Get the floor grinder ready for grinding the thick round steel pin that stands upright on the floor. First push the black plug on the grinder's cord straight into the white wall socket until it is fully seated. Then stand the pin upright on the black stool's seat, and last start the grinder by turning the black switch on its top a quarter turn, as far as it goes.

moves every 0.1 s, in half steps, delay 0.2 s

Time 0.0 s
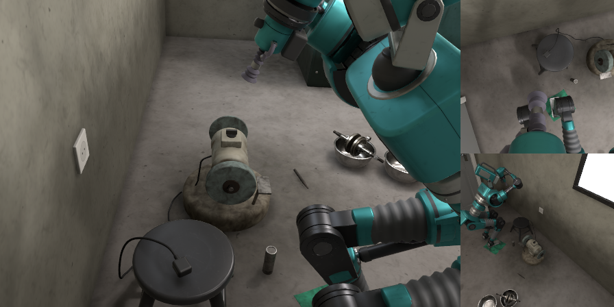C536 R510562383464593508497491600040e505534445

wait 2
R496504500500496500500
R489512495499488497500
R481520493499482495500e485532505
R475526492497474493500e480546509
R469534490497468493500e482550510
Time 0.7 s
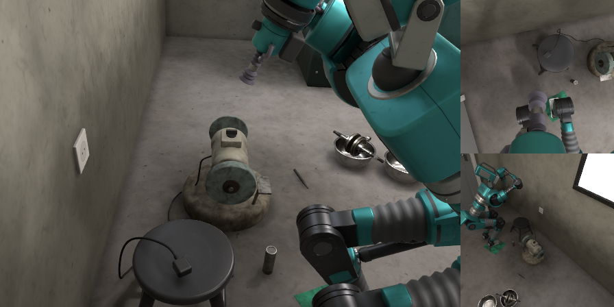C536 R508564382465594504489491599040e504537446

R462544489496464495500e479562515
R458552488495458497500e481576516
R454560491495454497500e485584521
R451570491496452500500e489594522
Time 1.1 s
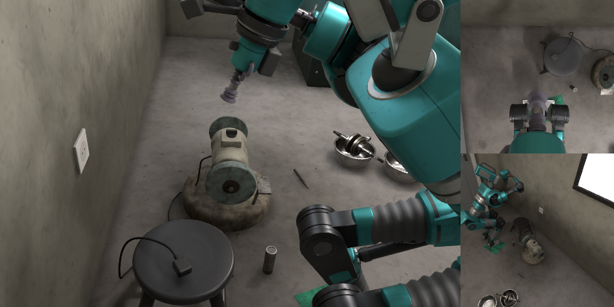C536 R500574380470595492461495592040e499551449

R451578496496450502500e497600524
R453588500499448506500e506606525
R455598505501446510500e515608525
R459606510502446513500e526610527
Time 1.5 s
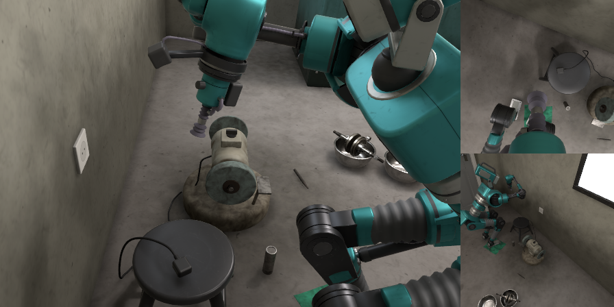C536 R489591379475595480430497571040e499574454

R464612518505448515500e535606526
R471616524510450515500e544602527
R481622531513450517500e554596526
R492622537517452518500e561588528
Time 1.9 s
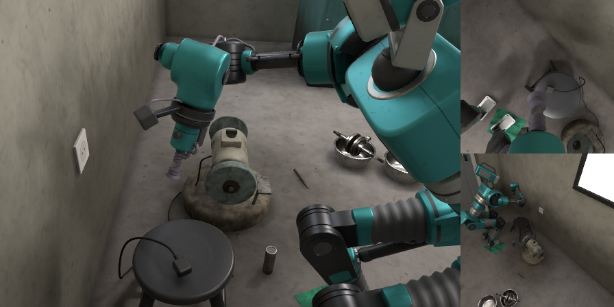C536 R481613382475593473410488542040e506597459

R500620542520452517500e564578525
R510616546522454514500e567568524
R518610548523456512500e568558523
R523602547524458510500e567550520
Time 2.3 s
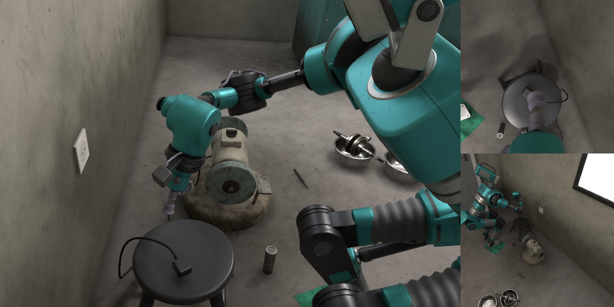C536 R480640391473593477404473504040e520615465

R529590545524460507500e562540517
R531578542522464506500e555530517
R528566538520470505500e547524515
R525552532517474503500e540518511
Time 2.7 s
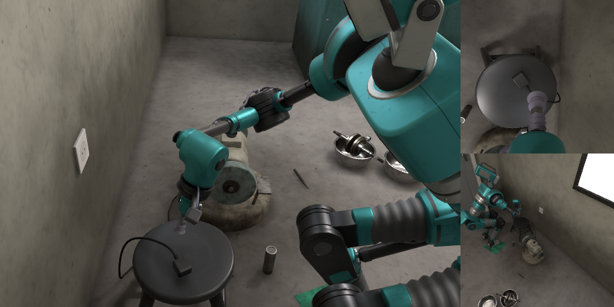C536 R485662401473595485410469469040e534624469

R520538524512480503500e531512507
R514524516509488501500e520506505
R507512507504494500500e508504502
Re502502501
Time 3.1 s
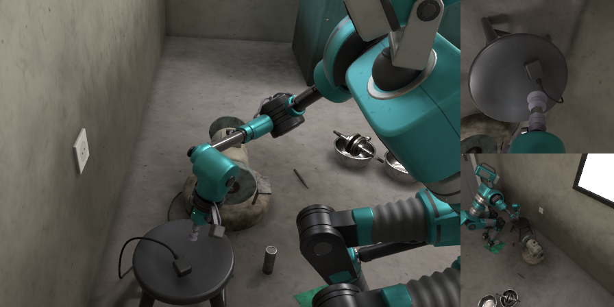C536 R491673407473596491418472450040e541627471

hold
hold
R500500500
R496508500500500496460
R483524494504498486500
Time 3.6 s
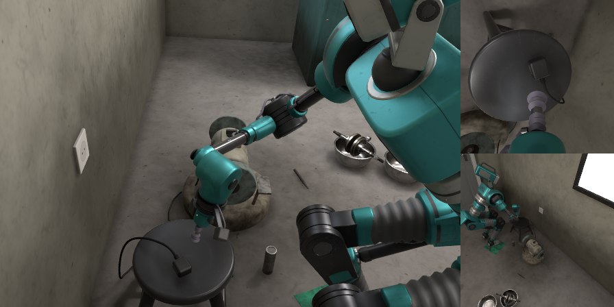C536 R491673408473596492419472449040e542628471

R474538489508498479500
R477544488507498476500
R480544490507496476500
R485542493507496476500
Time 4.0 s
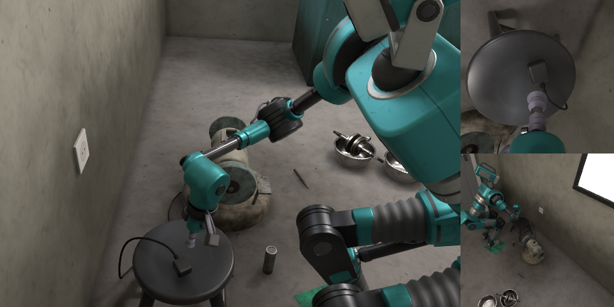C536 R487680406484599495417484447000e536629464

R491538495507498481500
R497530498
R500520500
R502514501500500500500
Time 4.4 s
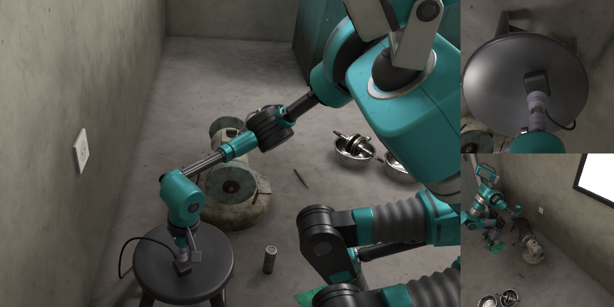C536 R484689405500600500417500445000e531629456

R500512500
R498510499
R500508500
R500508500
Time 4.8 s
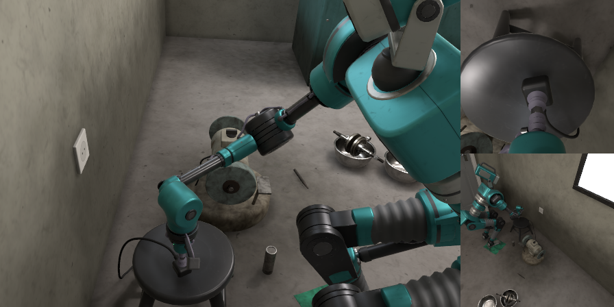C536 R484692405500600500417500445000e531630455

R500504500
R500498500
R500486500
R500472500
R499464502
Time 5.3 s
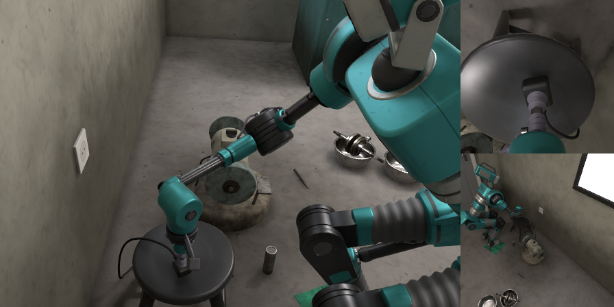C536 R484691405500600500417500445000e531629456

R499460502
R500464500
R501480498
R500494500
